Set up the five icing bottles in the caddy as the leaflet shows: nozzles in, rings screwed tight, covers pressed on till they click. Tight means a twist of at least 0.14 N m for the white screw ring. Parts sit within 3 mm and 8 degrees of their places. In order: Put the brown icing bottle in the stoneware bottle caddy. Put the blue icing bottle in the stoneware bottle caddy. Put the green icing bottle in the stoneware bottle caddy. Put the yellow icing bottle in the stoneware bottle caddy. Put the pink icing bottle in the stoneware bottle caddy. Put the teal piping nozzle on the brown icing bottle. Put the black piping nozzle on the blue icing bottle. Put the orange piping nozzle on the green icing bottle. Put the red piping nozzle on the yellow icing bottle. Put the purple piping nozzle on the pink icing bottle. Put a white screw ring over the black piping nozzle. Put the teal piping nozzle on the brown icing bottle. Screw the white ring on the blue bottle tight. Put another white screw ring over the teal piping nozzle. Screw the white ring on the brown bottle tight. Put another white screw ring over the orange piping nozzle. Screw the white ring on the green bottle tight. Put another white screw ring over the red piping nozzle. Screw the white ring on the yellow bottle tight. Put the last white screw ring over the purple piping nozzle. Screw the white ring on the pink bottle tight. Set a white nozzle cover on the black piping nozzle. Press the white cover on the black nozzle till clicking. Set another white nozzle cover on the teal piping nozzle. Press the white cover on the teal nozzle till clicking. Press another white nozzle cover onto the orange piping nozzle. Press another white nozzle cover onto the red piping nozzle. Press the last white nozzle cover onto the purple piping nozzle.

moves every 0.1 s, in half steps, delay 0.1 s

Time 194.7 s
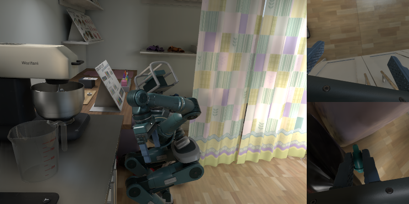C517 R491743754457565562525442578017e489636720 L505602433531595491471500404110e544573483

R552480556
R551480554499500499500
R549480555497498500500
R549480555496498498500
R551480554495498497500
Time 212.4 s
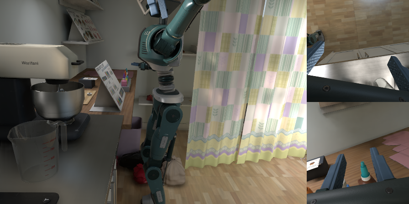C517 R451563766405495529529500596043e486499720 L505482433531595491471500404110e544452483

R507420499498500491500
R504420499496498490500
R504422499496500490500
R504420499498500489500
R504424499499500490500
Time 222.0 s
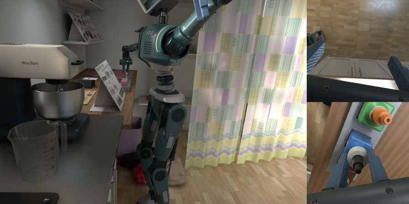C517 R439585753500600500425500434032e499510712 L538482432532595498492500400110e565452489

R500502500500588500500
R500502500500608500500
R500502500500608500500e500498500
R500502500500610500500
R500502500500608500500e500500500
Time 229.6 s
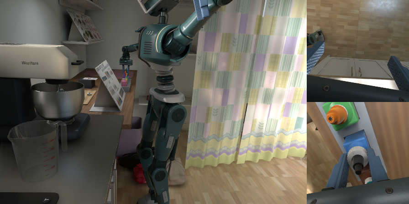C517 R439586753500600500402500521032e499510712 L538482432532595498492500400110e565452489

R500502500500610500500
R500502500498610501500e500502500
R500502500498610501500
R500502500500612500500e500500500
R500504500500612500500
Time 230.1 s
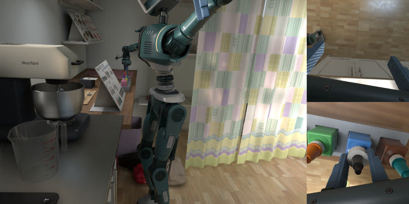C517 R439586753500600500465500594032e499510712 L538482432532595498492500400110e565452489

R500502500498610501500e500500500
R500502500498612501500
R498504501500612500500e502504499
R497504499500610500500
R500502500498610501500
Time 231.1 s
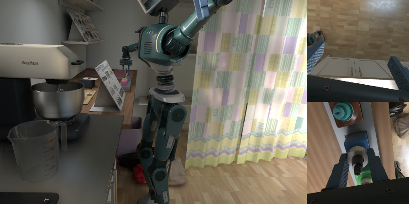C517 R439586753500600500600500492032e498508713 L538482431532595498493500400110e565452489

R500504500500610500500e502500499
R500504500500612500500
R500504500500610500500e502502499
R500504500500610500500
R500504500498612501500
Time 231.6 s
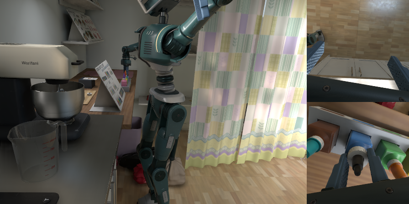C517 R439586753500600500547500412032e498508713 L538482432532595498492500400110e565452489

R500504500500606500500e502500499
R500504500500586500500
R500504500500560500500
R500504500500532500500
hold
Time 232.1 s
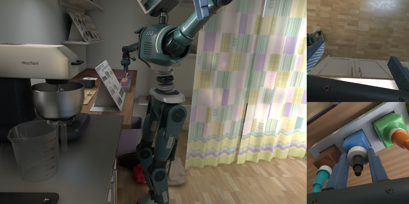C517 R439586753500600500476500403032e498507713 L538482432532595498492500400110e565452489

hold
R500500500500500500500
hold
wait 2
R500502500500496500510
R500502500500484500500
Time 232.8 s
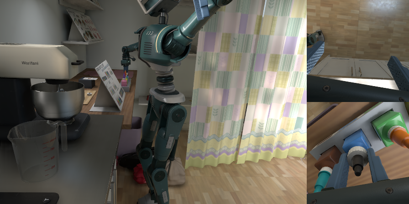C517 R439586753500600500471500404033e498507713 L538482432532595498492500400110e565452489

R500502500500448500500
R501500502500412500500e500504500
R501500502500390500500
R500500500500384500500e503506498
R500500500500380500500
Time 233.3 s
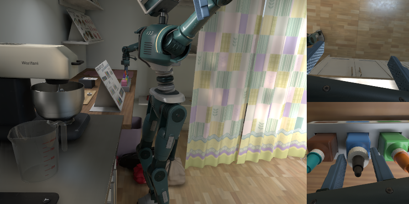C517 R440586753500600500536500407042e498507713 L538482432532595498492500400110e565452489

R500500500500380500500e504508500
R500500500500380500500 Le495504503
R500498500500380500500e503506498
R500498500501380502500
R500504500501380502500e503508501
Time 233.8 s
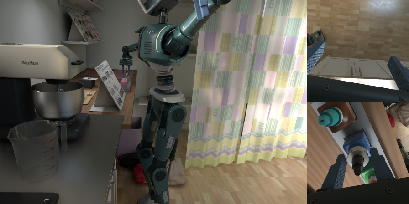C517 R439586753500600500599500489042e498509712 L538482432533595498493500400110e565451490

R500502500500380500500
R499498498500380500500e500504500
R498496501500380500500e500504500
R501502502500380500500
R500502500500380500500
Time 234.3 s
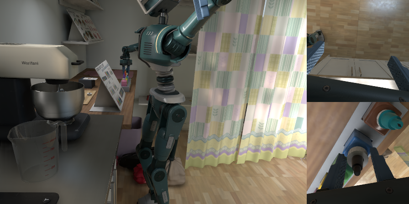C517 R440586753500600500556500583042e499510712 L538482432532595498493500400110e565452490

R499498498501380502500e500500500
R499500498501380502500e504508500
R500502500500380500500 Le500500500
R500502500500378500500e502508499
R498496501500380500500
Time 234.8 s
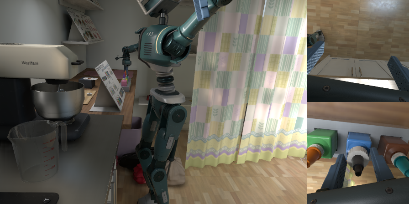C517 R439586753500600500452500588042e499510712 L538482432532595498492500400110e565453490

R503502501500380500500
R500500500500380500500e503504498
R500500500500380500500
R500500500500380500500
R500500500501380502500e502498499
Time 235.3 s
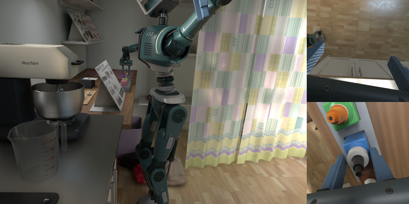C517 R440586753500600500400500499042e499511712 L538482432532595498492500400110e564453490

R500500500500384500500
R500500500500412500500e500504500
R500502500500446500480
R500500500500476500500
R500498500500492500500
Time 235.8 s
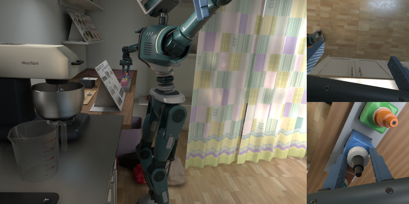C517 R439586753500600500429500429035e499511712 L538482432532595498492500400110e565452490

hold
hold
hold
R500500500500546500500
R500500500500590500500e500502500
R499500498500610500500
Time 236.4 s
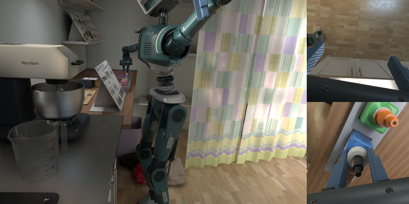C517 R440586753500600500423500437032e499511712 L538482432532595498492500400110e565452490

R499500498500610500500e500502500
R499500498500612500500
R500500500498612501500e500500500
R500500500498610501500
R499500498500610500500e500502500
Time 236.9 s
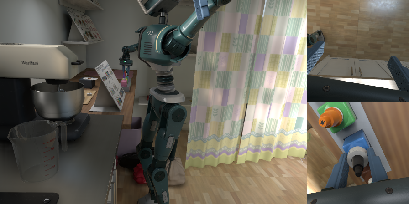C517 R440587753500600500402500521032e499511712 L538482432532595498492500400110e565452490

R499500498500610500500
R500500500500610500500
R500500500498612501500e500500500
R500500500500612500500
R500500500500610500500e500500500
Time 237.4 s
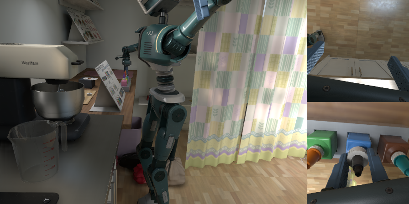C517 R440587753500600500475500597032e499510712 L538482432532595498493500400110e565452490

R500500500500610500500
R500500500500610500500e500502500
R499500498500610500500
R499500498500612500500
R500500500498612501500e498500501
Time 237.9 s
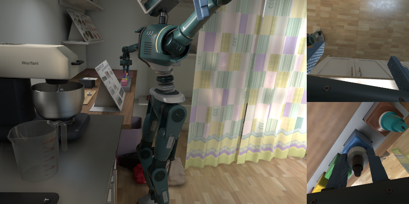C517 R440587753500600500561500580032e499510712 L538482432532595498492500400110e565452490

R500500500498612501500
R499500498498610501500e498500501
R499500498500610500500
R499500498500610500500e498500501
R500500500498610501500
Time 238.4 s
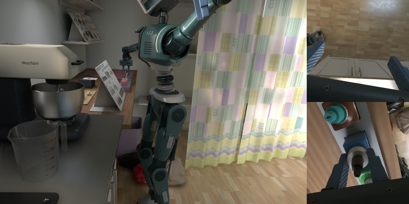C517 R440587753500600500598500481032e498509713 L538482432532595498492500400110e565451490

R500500500498612501500e500502500
R500500500500612500500
R500500500500612500500e498498501
R500500500500612500500
R500500500498606501500e498500501
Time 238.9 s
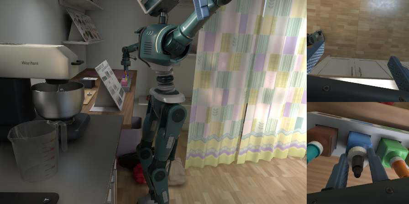C517 R439587753500600500537500407032e498508713 L538482432532595498492500400110e565452490

R500500500498584501500
R500500500500560500500
R499500498500532500500
hold
hold
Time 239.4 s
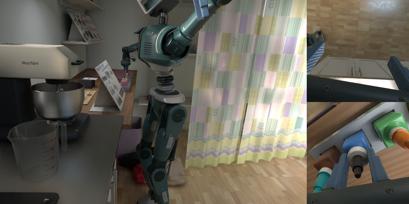C517 R439587753500600500472500404032e498507713 L538482432532595498492500400110e565452490

hold
R500500500500496500510
R500500500500486500500
R500500500500450500500e502504499
R500500500500412500500
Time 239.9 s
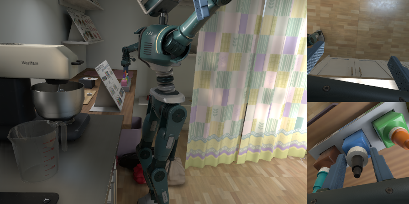C517 R439587753500600500475500403042e498507713 L538482432532595498493500400110e565452490

R501500502500390500500e500506500
R500500500500382500500
R500500500500380500500e500506500
R500500500500380500500e500508500
R500500500500378500500
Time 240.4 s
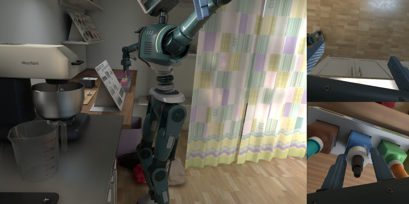C517 R439587753500600500564500423042e498508713 L538482432532595498492500400110e565451490

R501500502500384500500e503504498
R500500500501412502500
R500498500501446502480
R500498500500474500500
hold
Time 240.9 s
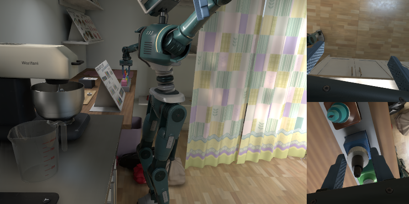C517 R439587753500600500600500498041e498509712 L538482432532595498492500400110e565451490

hold
hold
hold
R500502500500528500500
R500502500500556500500e498502501
R500504500500566500500
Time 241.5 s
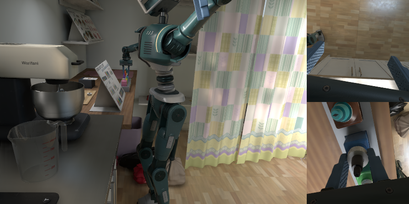C517 R439587753500600500600500495033e498509713 L538482432532595498492500400110e565451490

R500504500500568500500e498502501
R500504500500568500500
R500504500499566498500
R500504500499556498500e500504500
R500504500500544500500 Le498504501
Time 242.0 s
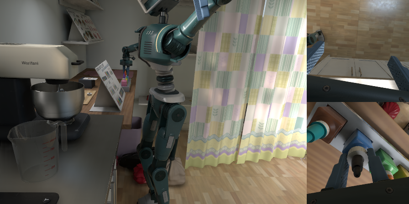C517 R439587753500600500579500439033e498508713 L538482432532595498492500400110e565451490

R500504500500540500500
R500504500499538498500e496498500
R500502500499538498500
R500504500498538501500
R500504500498538501500
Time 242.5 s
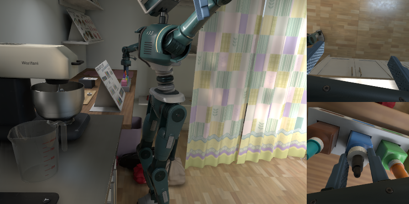C517 R439587753500600500551500414033e498508713 L538482432532595498492500400110e565451490

R499504498500538500500
R499504498499538498500e500506500
R499504498497536499500
R500504500498530501500
R500504500498520501500
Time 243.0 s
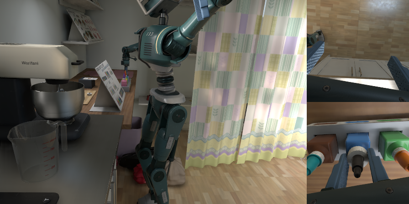C517 R439587753500600501519501402033e498509713 L538482432532595498492500400110e564453490

R500500500500490500500 L500502500
hold
hold
hold
hold
R500500500500500500510
